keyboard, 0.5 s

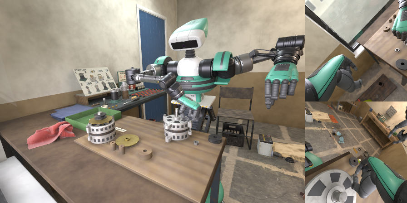R 166 272 625, 0 100 0, 98 0 -21, 1, tips 17 35 107, 19 57 109, 7 45 63, -10 43 56, -22 42 51. L 397 150 477, 1 100 0, 73 0 69, 19, tips 15 -23 124, 15 -71 125, 6 -44 74, -10 -40 66, -21 -39 60. Base. Camera 371, -1 25 97, 100 5 0

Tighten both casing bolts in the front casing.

R> w1 e9 x1
